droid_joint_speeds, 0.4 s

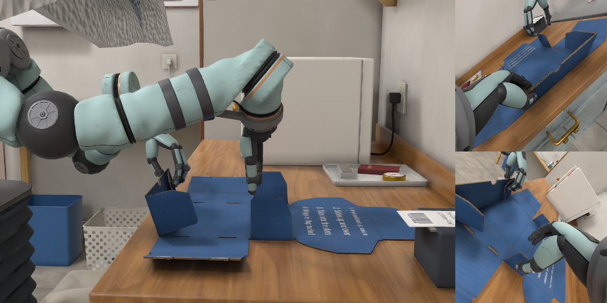R joints 74 18 -8 46 102 -119 -28, 624 -100 93, 0 0 -100, 0 100 0, 49, tips 13 9 104, 18 70 105, 4 71 105. L joints 35 27 -27 127 64 -115 88, 448 74 53, -2 -26 -97, -99 15 -2, 5, tips 15 -46 99, 18 -65 105, 4 -63 104. Torso joints 232. Base. Camera 645 -999 298, -7 98 -17, 100 7 0

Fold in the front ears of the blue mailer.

[-0.01, -0.01, 0.00, -0.03, -0.03, 0.04, -0.08, 0.39, 0.000, 0.000, 0.000, 0.000, 0.000, 0.000, 0.000, 0.000, 0.000, 0.00, 0.00, 0.00, 0.00, 0.00, 0.00, 0.00, 1.00, 0.000, 0.000, 0.000, 0.000, 0.000, 0.000, 0.000, 0.000, 0.000, 0.000, 0.000, 0.000, 0.000]
